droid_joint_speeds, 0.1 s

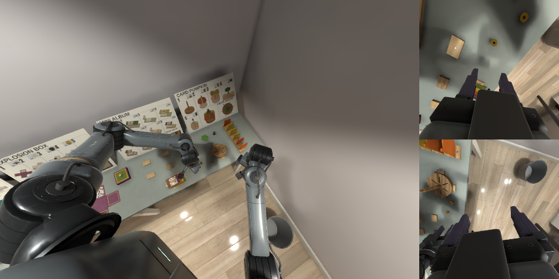R joints 19 -6 -37 89 20 -110 18, 463 5 226, 0 0 -100, 0 -100 0, 94. L joints 31 49 -71 99 -63 -38 120, 327 258 62, 0 0 -100, -7 -100 0, 49. Torso joints 773. Base. Camera 209 38 925, 35 27 -90, 62 -79 0

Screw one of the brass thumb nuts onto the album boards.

[0.00, 0.00, 0.00, 0.00, 0.00, 0.00, 0.00, 0.00, 0.23, -0.51, 0.15, -0.69, -0.20, 0.06, 0.24, 0.72, 0.000, 0.000, 0.000, 0.00]
